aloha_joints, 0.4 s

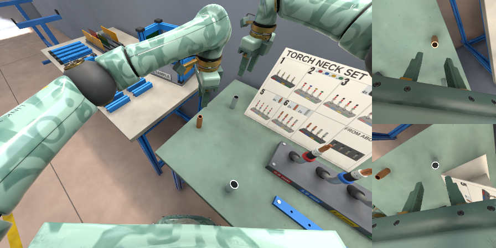R joints 110 23 -101 53 -114 110 138, 641 -218 210, 0 0 -100, 59 -81 0, 43. L joints 92 -2 -74 71 124 -130 -144, 516 -49 178, 0 1 -100, 99 17 0, 43. Torso joints 281. Base. Camera 163 2 507, 59 1 -81, 2 -100 0
[1.613, -0.028, -1.287, 1.232, 2.160, -2.263, -2.510, 0.39, 1.927, 0.397, -1.760, 0.929, -1.985, 1.922, 2.404, 0.39, 0.281, 0.000, 0.000, 0.000]

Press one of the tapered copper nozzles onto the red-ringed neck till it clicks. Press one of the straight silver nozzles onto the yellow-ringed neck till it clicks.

[1.448, -0.046, -1.286, 1.204, 1.926, -2.152, -2.620, 0.39, 1.767, 0.421, -1.732, 0.953, -2.005, 1.753, 2.492, 0.39, 0.281, 0.000, 0.000, 0.000]
